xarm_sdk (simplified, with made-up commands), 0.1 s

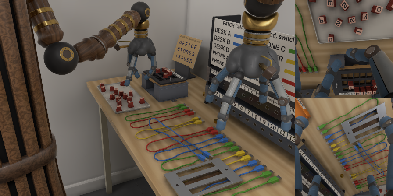R 359 -498 216, 0 0 -100, 0 100 0, 195, tips 0 -110 179, 109 0 179, 0 109 179, -109 0 179. L 516 83 122, 2 -1 -100, -36 93 -1, 23, tips 0 21 178, 140 0 163, 0 -21 179, -145 0 159. Camera -273 -792 550, 62 66 -42, 73 -69 0
right.set_servo_cartesian([359.1, -497.8, 216.4, 179.9, -0.1, -180.0])
right.set_gripper_position(850)
right.move_thumb(0.0, -109.6, 178.9)
right.move_index(109.4, 0.0, 179.0)
right.move_middle(0.0, 109.4, 179.0)
right.move_ring(-109.4, 0.0, 179.0)
left.set_servo_cartesian([516.4, 82.8, 121.5, -179.4, 0.8, -159.0])
left.set_gripper_position(99)
left.move_thumb(0.0, 21.2, 178.5)
left.move_index(140.1, 0.0, 162.7)
left.move_middle(0.3, -21.1, 179.0)
left.move_ring(-144.7, 0.0, 158.8)

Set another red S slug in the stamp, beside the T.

right.set_servo_cartesian([359.0, -498.2, 216.5, 179.9, -0.1, -180.0])
left.set_servo_cartesian([476.1, 88.9, 101.3, -179.6, -0.2, -147.7])
left.set_gripper_position(98)
left.move_index(145.7, 0.0, 157.1)
left.move_middle(0.3, -21.4, 178.9)
left.move_ring(-147.2, 0.0, 157.0)
